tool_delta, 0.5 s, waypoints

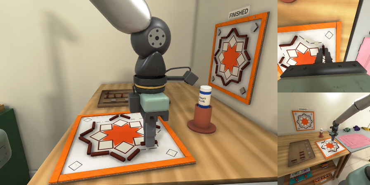R 23 212 321, 0 100 1, 19 1 -98, 7. Base. Camera 1024, 0 29 96, 100 1 0

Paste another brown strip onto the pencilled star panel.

R500500514499500501499 B500500500
